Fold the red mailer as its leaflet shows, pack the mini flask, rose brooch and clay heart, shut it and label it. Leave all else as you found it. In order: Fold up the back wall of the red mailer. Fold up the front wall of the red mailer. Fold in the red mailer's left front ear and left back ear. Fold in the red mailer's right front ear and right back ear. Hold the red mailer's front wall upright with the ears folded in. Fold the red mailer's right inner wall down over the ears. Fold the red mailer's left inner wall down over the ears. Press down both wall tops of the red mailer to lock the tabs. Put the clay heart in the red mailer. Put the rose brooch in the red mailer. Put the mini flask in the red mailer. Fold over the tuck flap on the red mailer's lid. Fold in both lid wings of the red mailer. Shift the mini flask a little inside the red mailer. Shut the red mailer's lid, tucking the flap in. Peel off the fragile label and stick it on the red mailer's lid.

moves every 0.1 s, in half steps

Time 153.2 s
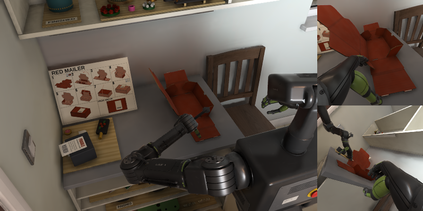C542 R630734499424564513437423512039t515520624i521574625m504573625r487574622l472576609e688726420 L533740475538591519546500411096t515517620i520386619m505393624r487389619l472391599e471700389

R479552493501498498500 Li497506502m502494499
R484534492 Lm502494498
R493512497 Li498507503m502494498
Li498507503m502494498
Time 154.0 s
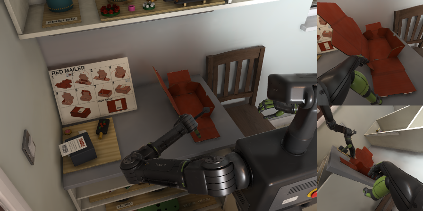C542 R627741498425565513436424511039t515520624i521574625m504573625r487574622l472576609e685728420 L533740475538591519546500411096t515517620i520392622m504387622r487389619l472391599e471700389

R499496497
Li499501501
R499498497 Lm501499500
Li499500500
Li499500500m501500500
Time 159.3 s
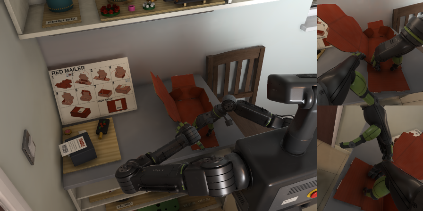C542 R546749472497600500400497496039t515520624i521574625m504573625r487574622l472576609e640719452 L535742460538590519545500411096t515537606i521370607m504370608r487369605l470376585e468701380

L509488471m500500501
L511484466
L510482465i499500500m499500500
L508468468
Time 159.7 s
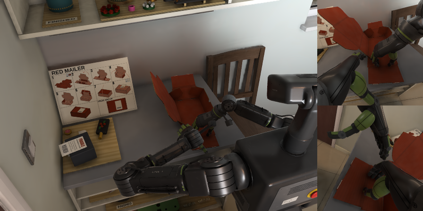C542 R546749472497600500400497496038t515520625i521574625m504573625r487574622l472576609e640719452 L537738452538590519546500411096t515537606i521371606m504370609r487369605l470376585e467700377

L506452472e489476499
Rt500501500 L504446478e488470503
L501448483
L500466491
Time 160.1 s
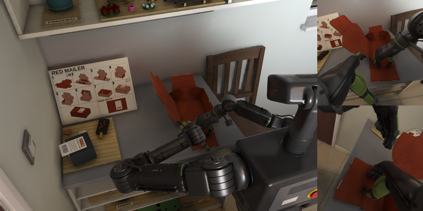C542 R546749472497600500400497496038t515520624i521574625m504573625r487574622l472576609e640719452 L537727448538590519546500411096t515537606i520371607m504370608r487369605l470376585e465695378

Rt499501500
hold
hold
Rt499502500
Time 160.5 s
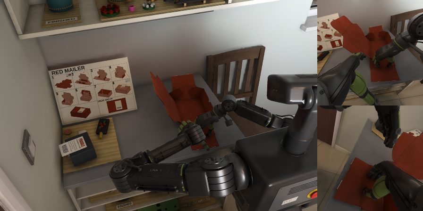C542 R546749472497600500400497496038t515520624i521574625m504573625r487574622l472576609e640719452 L537727448538591519545500411096t515537606i520371607m504370608r487369605l470376585e464694378

hold
L504500502
hold
R503512499 L502498501
L500498500
hold
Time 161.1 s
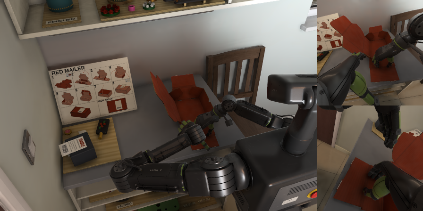C542 R546749472497600500400497496038t515520624i521574625m504573625r487574622l472576609e640719452 L537727448538590519545500411096t515537606i520371607m504370608r487369605l470376585e464694378

R503508499
R505486498
R509458495
R512430492t501500500
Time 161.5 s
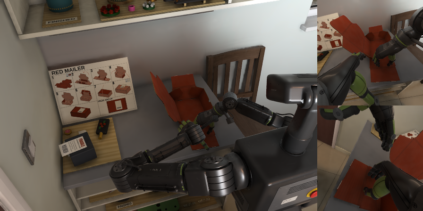C542 R546746472497600500400497496037t514522624i521574625m504573625r487574622l472576609e640718453 L537727449538590519545499411096t515537606i520371607m504370608r487369605l470376585e464694378

R518420490t501499500
R528416491
R541414492497504501500t500499500 L503496503
R556430497494520504500 L504490528497496505500
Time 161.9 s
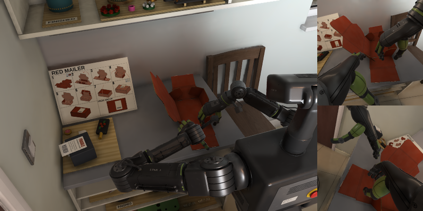C542 R553726470496600499400496499038t515521624i521574625m504573625r487574622l472576609e644712457 L537727449538591519546499411096t515537606i520371607m504370608r487369605l470376585e465694378

R567452502491534505500 L508484554496494514500
R569474508487540505500 L512480574494492517500
R566486510486542507500 L513478581494492517500
R563490507486542507500 L512476585493492519500e549480595
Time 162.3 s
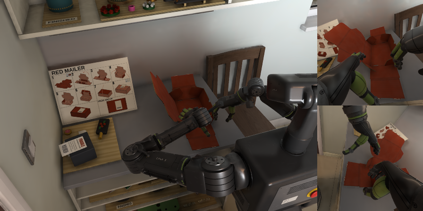C542 R568721472490599492405493530038t515521624i521574625m504573625r487574622l472576609e657713454 L539723466525595516551501414096t515537606i520371607m504370608r487369605l470376585e473695397

R561492506489542506500 L511478582493490519500
R560492508489542506500 L511486586495490520500
R561492506487542505500 L512498594494490522500
R561492506487542505500 L514504599494490522500
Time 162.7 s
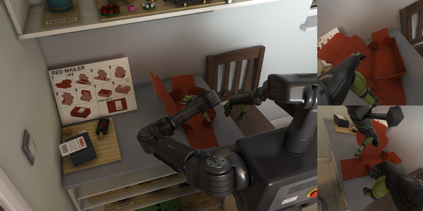C542 R581719474482597487420493560038t515521624i521574625m504573625r487574622l472576609e670715449 L541721487509599512557505418096t515537606i520371607m504370608r487369605l470376585e486691415

R560492508489542506500 L514510599494490522500
R560490508489542506500e542504471 L507518596493496519500e572480555
R561490506487542505500 L499530588493506515500e559482540
R559492505487542505500 L486548568491520505500
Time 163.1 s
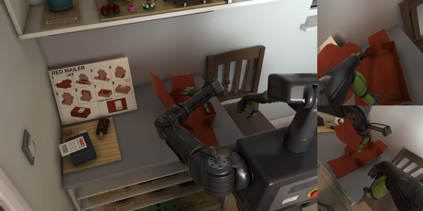C542 R595718476473595485444497583038t515521624i521574625m504573625r487574622l472576609e680716442 L542727507496600506555507417096t515537606i520371607m504370608r487369605l470376585e502686428

R557492504489542506500 L476562546488530497500
R554490503489540504500 L473568529489532495500
R549492503489536504500 L477564520494528495500
R530494503495522502500 L486554511497518497500
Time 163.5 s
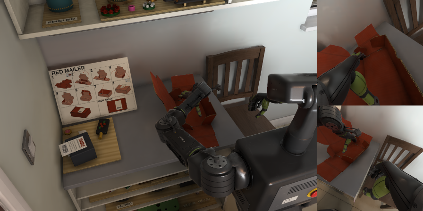C542 R606716477465593486470503595038t515521624i521574625m504573625r487574622l472576609e689714436 L537741513499600498536498407096t515537606i520371607m504370608r487369605l470376585e503690427

R511498501 L493544506499508497500
L498538499
L497536497
L497534497
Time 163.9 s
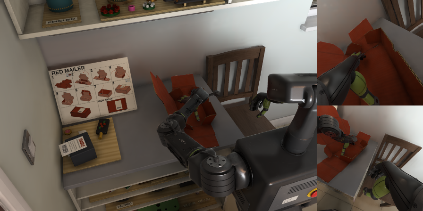C542 R607716477465593487471503596038t515521624i521574625m504573625r487574622l472576609e689714435 L537750514500600497534497406096t515537606i520371607m504370608r487369605l470376585e504695426

L499532497
L501532498
L498530499
L497520497e504502502
